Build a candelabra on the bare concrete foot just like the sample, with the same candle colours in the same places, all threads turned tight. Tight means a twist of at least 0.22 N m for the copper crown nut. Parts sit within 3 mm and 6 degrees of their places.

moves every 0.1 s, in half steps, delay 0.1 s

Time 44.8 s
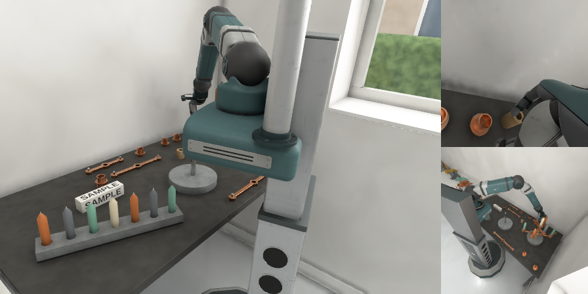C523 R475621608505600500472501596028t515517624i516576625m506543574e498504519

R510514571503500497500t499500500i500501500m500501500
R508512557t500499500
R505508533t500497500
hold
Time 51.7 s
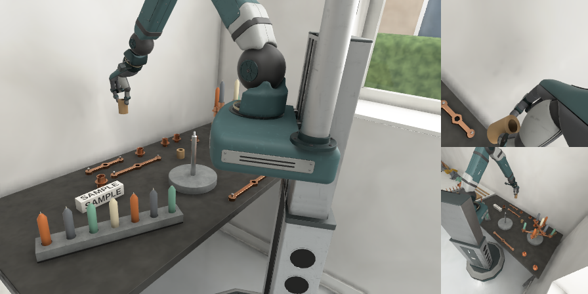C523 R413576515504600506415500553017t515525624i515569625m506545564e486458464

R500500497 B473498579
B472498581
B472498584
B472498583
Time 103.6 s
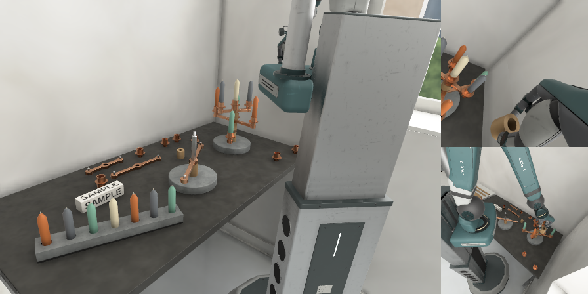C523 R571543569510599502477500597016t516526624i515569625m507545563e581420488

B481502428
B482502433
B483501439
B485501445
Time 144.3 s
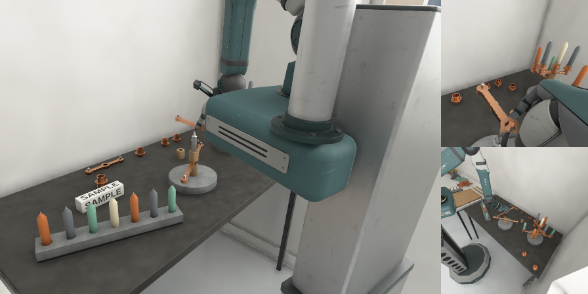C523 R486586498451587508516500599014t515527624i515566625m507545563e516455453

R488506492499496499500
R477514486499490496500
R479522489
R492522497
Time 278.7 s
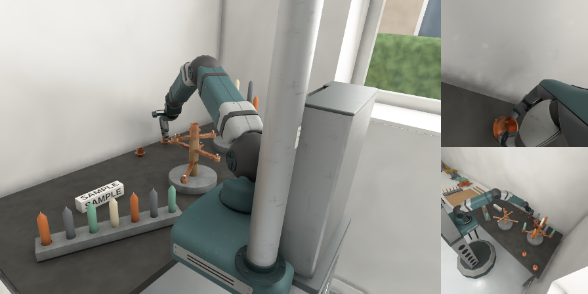C523 R444629571500600500460500592012t515527624i516565625m507544565e491536474

R513420416500496500500m500501498
R516422413499496499500
R518426409497496500500
R519430408497496500500
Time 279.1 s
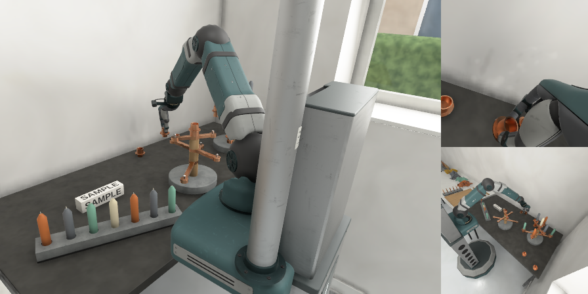C523 R446615557500600501458499591012t515527624i516565625m507544563e495515461

R522436405499496499500
R528442402499496499500
R531446400
R531448400497498500500
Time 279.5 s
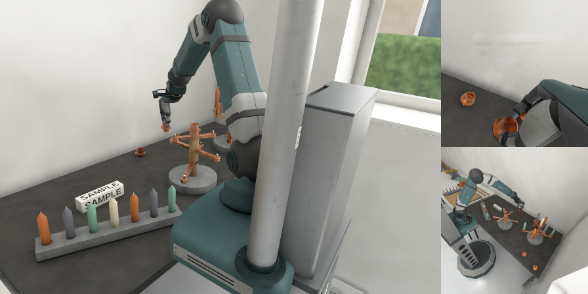C523 R451601537500600501455499589013t515527624i516565625m507545563e502499444

R531450400499496499500
R532450401499496499500
R534450400499496499500
R532452404497496500500
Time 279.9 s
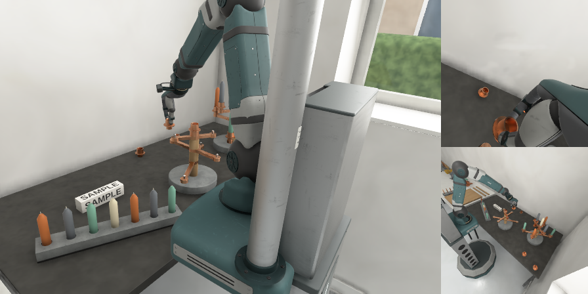C523 R458589514500600501453499588013t515527624i516565625m507545563e511489424

R527458414497496500500
R524464425499496499500
R519470437499496499500
R514476453
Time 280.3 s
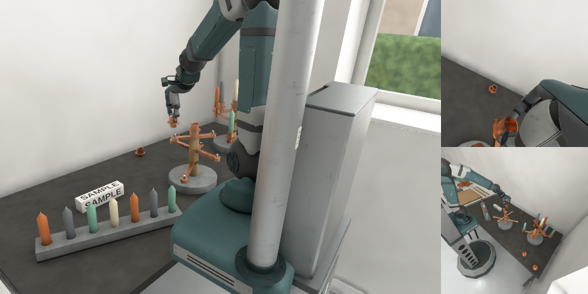C523 R465580496499600501450499587013t515527624i516565625m507545563e521486405

R507486475499498499500
hold
hold
hold
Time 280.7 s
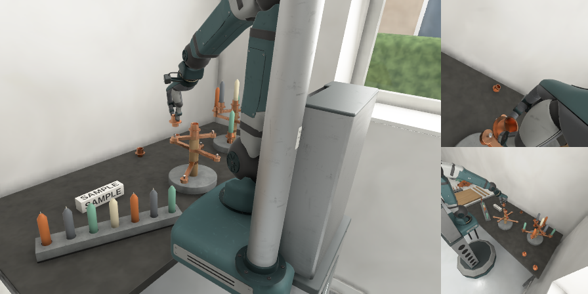C523 R467577489500600501449500586013t515527624i516565625m507545563e525486398

R500514500
R500530500
R500534503
R501524501
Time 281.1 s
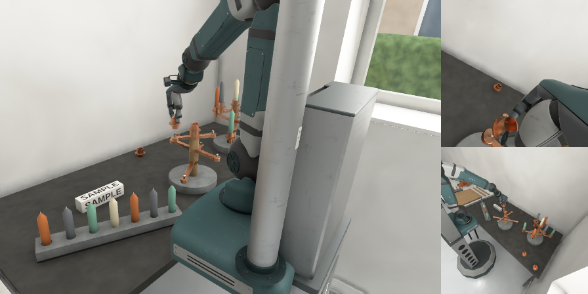C523 R467580489500600500449500586013t515527624i516565625m507545563e524486399

R501512499
R500504500
hold
hold
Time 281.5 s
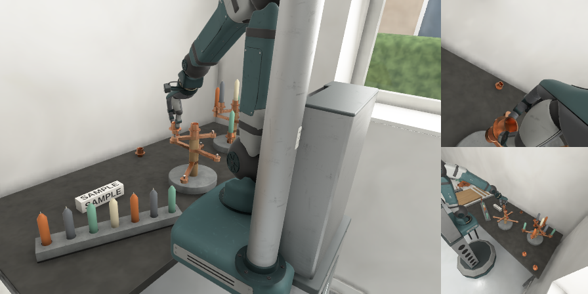C523 R467583489500600500449500586013t515527624i516565625m507545563e523486401

hold
R500504500
R500508500
R500512500
R500510500
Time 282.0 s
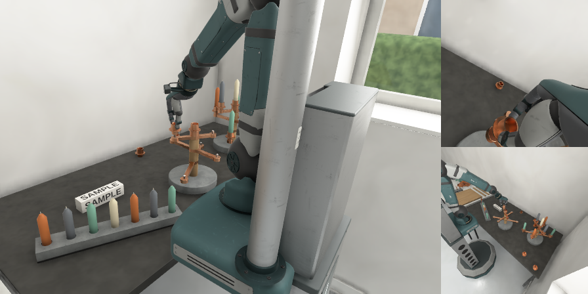C523 R467584489500600500449500586013t515527624i516565625m507545563e523486402

R500510500
R500510500
R500508500
hold
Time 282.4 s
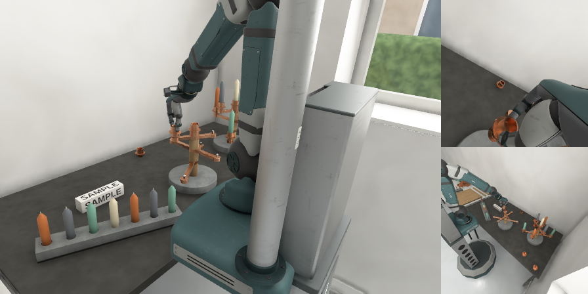C523 R467587489500600500449500586013t515527624i516565625m507545563e522486403

hold
Rt501509498i501491498
R500498500t500503499i500497499
R500496500t500499500i500501500
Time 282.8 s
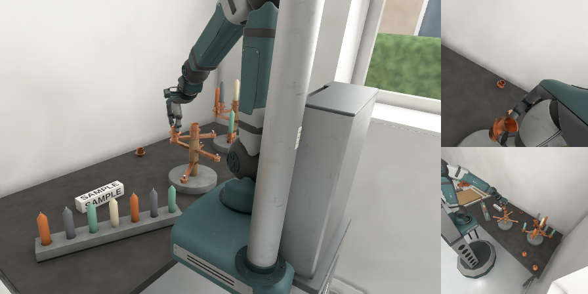C523 R467587489500600500449500586013t516527624i516565625m507545563e522486403

Rt500497500i500503500
R499494501t500495500i500505500
R500490503500502500500t500491500i500509500m500499505
R501468510t500494500i500507500m500499506
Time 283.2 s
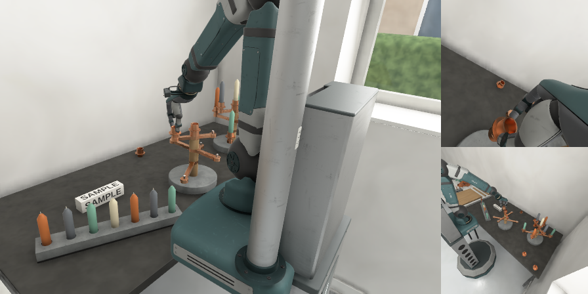C523 R467587489500600500449500586016t516525624i516567626m507545563e522486403

R503450524500504500500t500497500i500504500m500500506
R507456558500510500500m499500506
R511480593500514500500m499500506
R512496613500516500500
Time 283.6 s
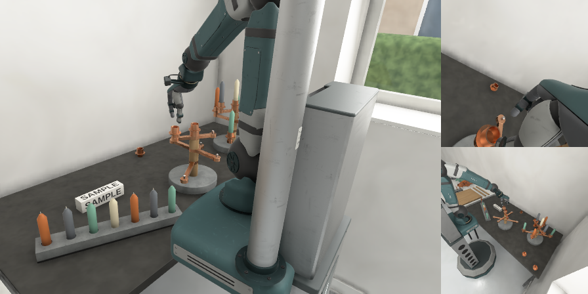C523 R467578495500600500452500588026t515519624i515575626m507544570e522486403

R514500614500514500500
R515500613500512500500
R515500616501512499500
R515500616503512500500
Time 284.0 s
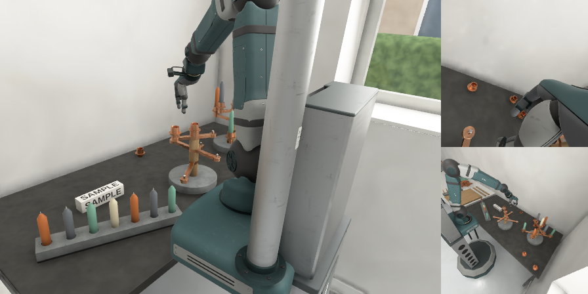C523 R469578518500600499461501592026t515519624i516575626m506544574e515488420

R515502613503510500500
R515506613503510500500
R514514611500510500500
R514530608501508501500
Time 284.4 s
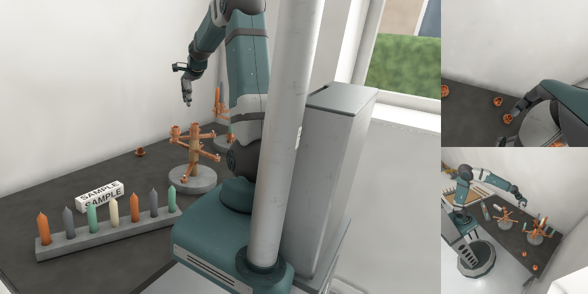C523 R471578539500600499467501595026t515519624i516575626m506544574e511494438

R513548601503506500500
R511566587503506500500
R509582576
R509592567503504500500
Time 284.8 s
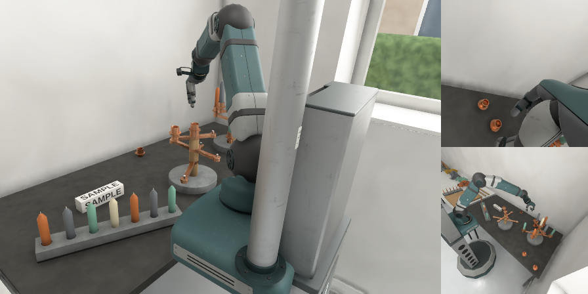C523 R474585561500600499473501596026t515519624i516575626m506544574e508506456

R510596561503504500500
R507598558
R505596557501502501500
R506590551500504500500
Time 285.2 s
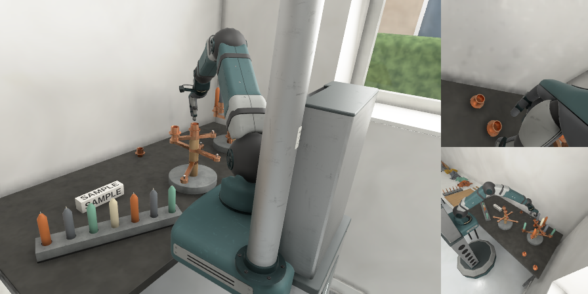C523 R476607576500600500476500597026t515519624i516575626m506544574e506520470

R506580546
R504566537503502500500
R503552530
R502528517
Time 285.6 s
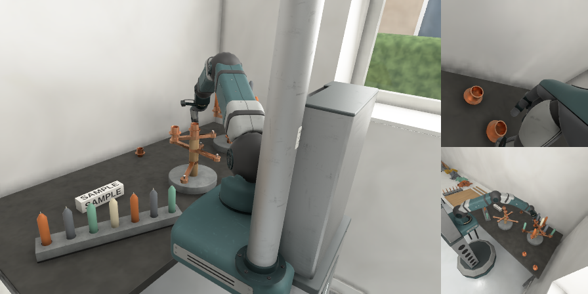C523 R477623586500600499478501598026t515519624i516575626m506544574e505537479

R501510507
hold
hold
R500518500
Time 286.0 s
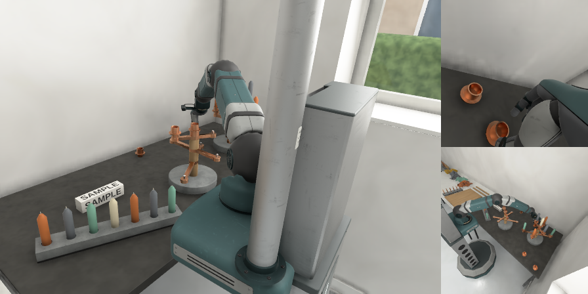C523 R477627588500600500478500598026t515519624i516575626m506544574e505541481

R501534499
R501538499
R500530500
R500516500
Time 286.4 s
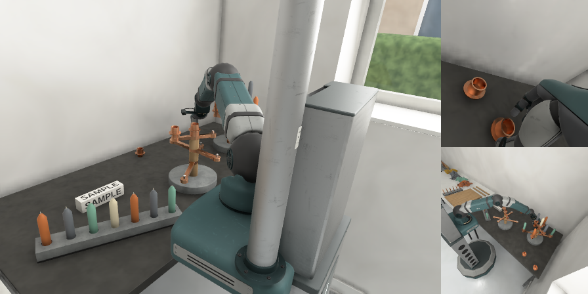C523 R477633588500600500478500598026t515519624i516575626m506544574e505544482

hold
hold
Rt500505500i500494500
hold
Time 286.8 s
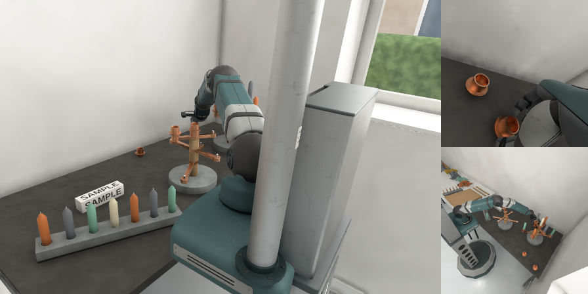C523 R477635588500600500478500598026t515519624i516575626m506544574e504545482

Rt500505500i500494500
Rt500504500i500494500
Rt500504500i500494500
Rt499504500i499499500
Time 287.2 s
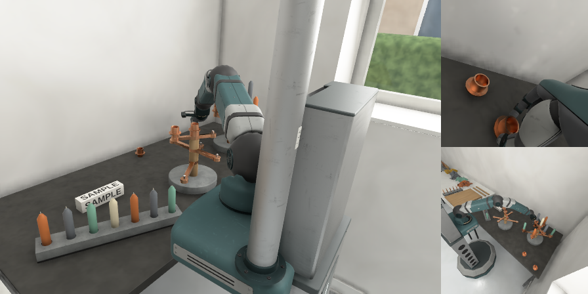C523 R477635588500600500478500598016t516525624i516568626m506544574e504545482

Rt499504500
Rt500502499i500495498
Rt501505499i501489498m500500497
Rt501503499i501491498
Rt501505499i501494499m500500497
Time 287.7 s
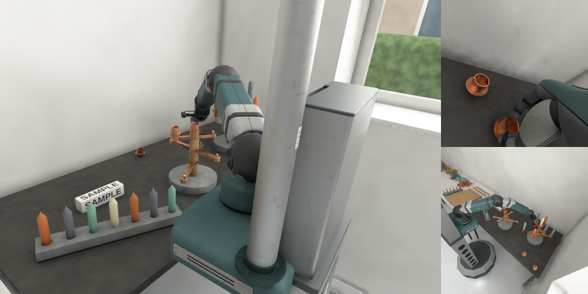C523 R477635588500600500478500598013t515526624i515565625m506544573e504545482

Rm500500497
Rt500506499m500500497
Rm500500497
Rm500500497
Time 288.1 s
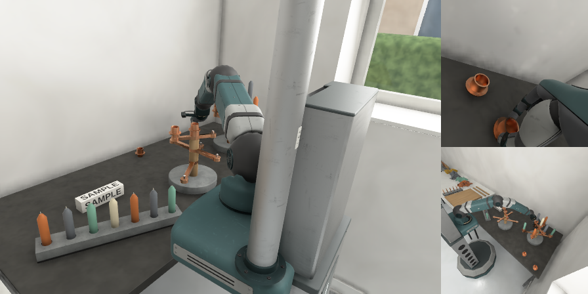C523 R477635588500600500478500598013t515526624i516564626m506544569e504545482

R500496497t500507498i500494498m500500497
R504476480t501507498
R508452458m500501498
R512440430t501507498i501492498m500501498
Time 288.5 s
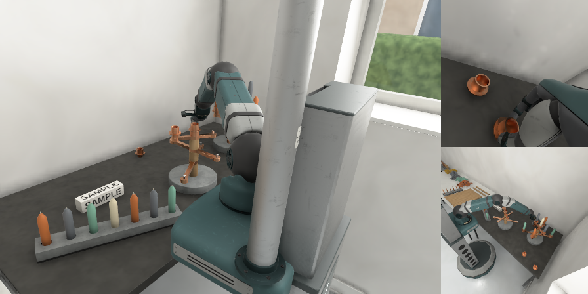C523 R478633587500600500478500598013t515526624i515565625m506544566e505542481

R515444412t501508498i502491498
R515448403t501510498i502490498m500500498
R517446402t501511498i502489497
R517446402497498500500
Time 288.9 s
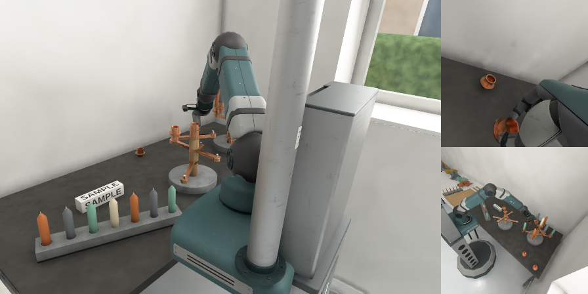C523 R481620567500600501478499598013t515527624i516564626m506545563e507521470

R517448402
R516450405t501511497
R515450409
R514456417499498499500
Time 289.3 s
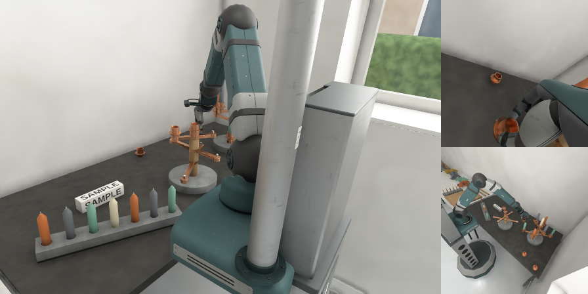C523 R484610547500600501477499597013t515527624i516564625m506545563e510504454

R511462428
R510470442
R507476456
R504486475
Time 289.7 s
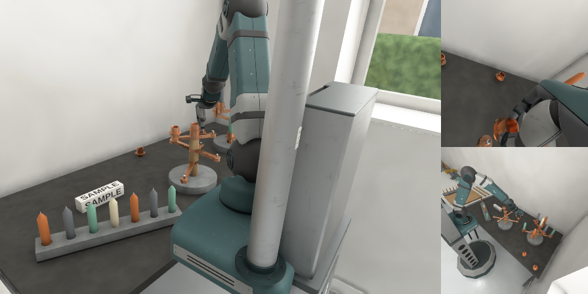C523 R487602533500600501476499597013t515527624i516564625m506545563e513495440

hold
hold
hold
hold
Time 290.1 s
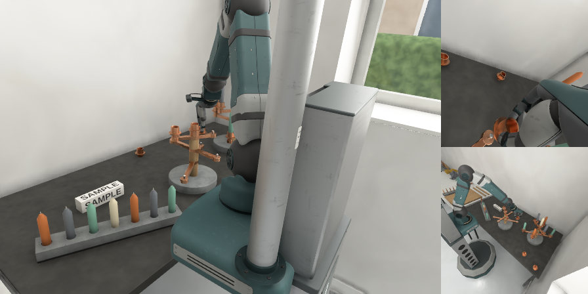C523 R487601531500600500476500597013t515527624i516564625m506545563e514493437

R499514501500494497500
R497528503502490493500
R496532501500492494500
R499526499500494497500
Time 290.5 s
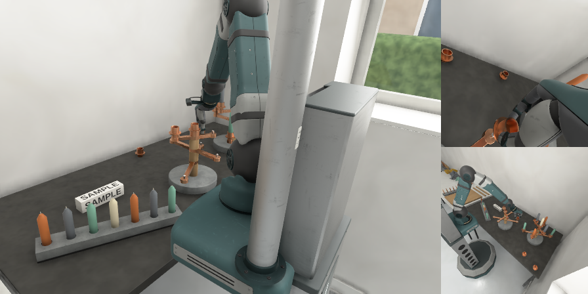C523 R487605531503600501472500596013t515527624i516564625m506545563e513494439

hold
R500504500
R500500500
hold
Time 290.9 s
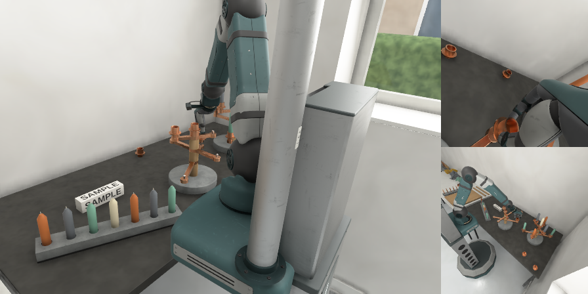C523 R487608531504600501471500596013t515527624i516564625m506545563e513495441

R500500500
R500504500
R500508500
R500510500
R500510500
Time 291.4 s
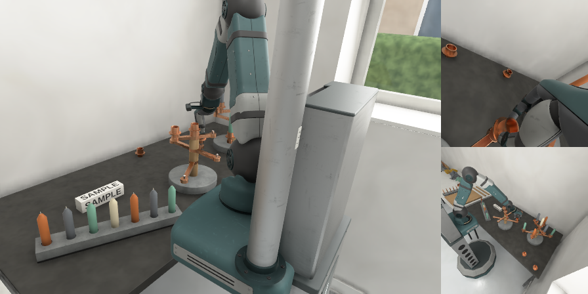C523 R487609531504600501471500596013t515527624i516564625m506545563e512496442

R500510500
R497510500
hold
R500502500
